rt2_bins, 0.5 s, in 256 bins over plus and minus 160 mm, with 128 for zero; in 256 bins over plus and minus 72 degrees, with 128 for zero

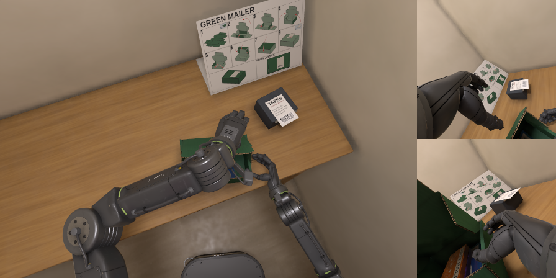R 553 -124 884, 53 82 -21, 84 -54 0, 44, tips 15 11 104, 18 68 105, 4 68 105, -10 68 102, -24 70 91. L 572 -55 1138, 23 -21 -95, -85 43 -30, 70, tips 13 2 105, 18 -80 105, 3 -81 106, -11 -81 102, -23 -81 89. Base. Camera 336 45 1788, 34 -3 -94, -9 -100 0

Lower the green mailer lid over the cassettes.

0 128 128 128 128 128 128 115 126 128 128 128 128 128 128 128 128 128 128 128 128 128 128 146 128 83 128 128 128 36 128 128 128 128 128 128 128 128 128 128 128 128 128 128 128 128 128 128
